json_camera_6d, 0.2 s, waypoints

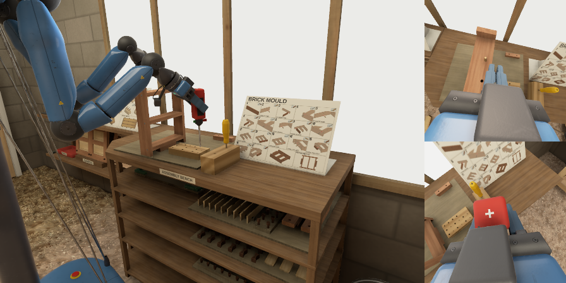R -43 -126 999, 67 55 50, 44 25 -86, 46. L -235 -296 1270, 46 38 80, 83 13 -54, 6. Base. Camera 455, -3 -95 -30
{"right": {"position": [-0.043, -0.126, 0.999], "rotation": [0.604, -0.794, 0.070, 0.435, 0.255, -0.864], "gripper": 0.046}, "left": {"position": [-0.235, -0.296, 1.270], "rotation": [0.314, -0.915, 0.253, 0.828, 0.133, -0.545], "gripper": 0.006}, "base": [0.000, 0.000, 0.000]}

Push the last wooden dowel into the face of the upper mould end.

{"right": {"position": [-0.043, -0.127, 0.998], "rotation": [0.603, -0.794, 0.070, 0.435, 0.254, -0.864], "gripper": 0.037}, "left": {"position": [-0.264, -0.292, 1.275], "rotation": [0.312, -0.915, 0.254, 0.832, 0.135, -0.537], "gripper": 0.000}, "base": [0.000, 0.000, 0.000]}
